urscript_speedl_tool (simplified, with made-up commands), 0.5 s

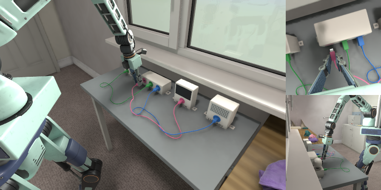R -55 524 806, 16 98 13, 67 -1 -74, 18. Base. Camera 578, -3 61 79, 100 5 0

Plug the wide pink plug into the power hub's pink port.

speedl(in_tool([0.003, -0.001, 0.000, 0.00, 0.00, 0.00]), a=5)
rq_move(255)
set_base([0.000, 0.000, 0.000])
